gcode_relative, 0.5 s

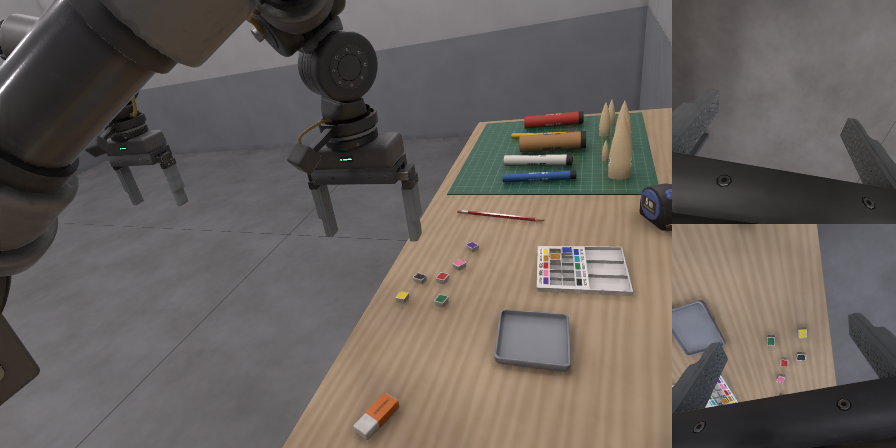R 439 -456 192, 0 0 -100, 0 100 0, 110. L 489 -7 210, 0 0 -100, 0 100 0, 110. Camera -29 -707 474, 75 48 -45, 43 -87 -22

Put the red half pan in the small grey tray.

T1 G91 G1 X1.0 Y0.5 Z-43.7
T2 G91 G1 X-0.1 Y0.8 Z-44.0
